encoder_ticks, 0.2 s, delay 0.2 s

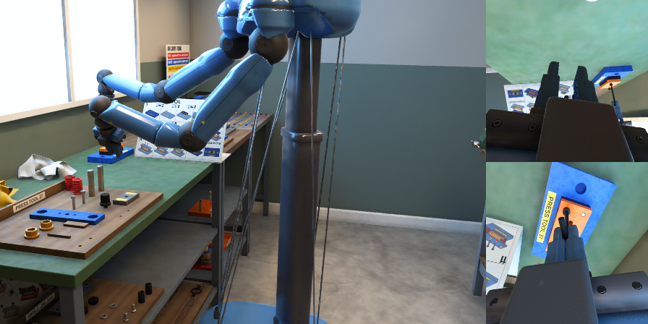R joints 39 52 53 0 -104 -131, 562 -613 998, 0 0 -100, 100 3 0, 5. L joints -27 33 77 37 -99 92, 526 -163 991, -15 -59 -79, 84 -50 21, 22. Torso joints 712. Base. Camera 487 1535 1376, -24 -94 -24, -97 24 2
2497,2635,2647,2046,864,552,5,1738,2427,2926,2467,924,3096,22,712,0,0,2048

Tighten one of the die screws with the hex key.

2499,2631,2651,2050,867,676,0,1737,2427,2926,2467,924,3096,22,712,0,0,2048
